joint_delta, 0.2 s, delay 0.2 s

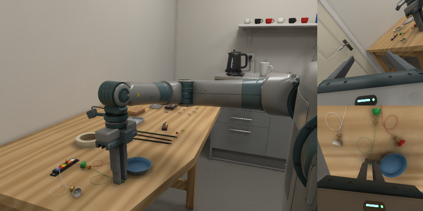R joints 81 23 -80 104 -94 98 85, 559 -53 12, -4 0 -100, -9 -100 0, 16. L joints 2 22 31 132 73 -64 128, 565 346 116, 87 -48 -7, -46 -77 -43, 128. Torso joints 569. Camera 173 477 409, 43 -87 -25, -90 -44 1

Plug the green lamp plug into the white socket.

R500499501497502501499495 L500500500500500500501500
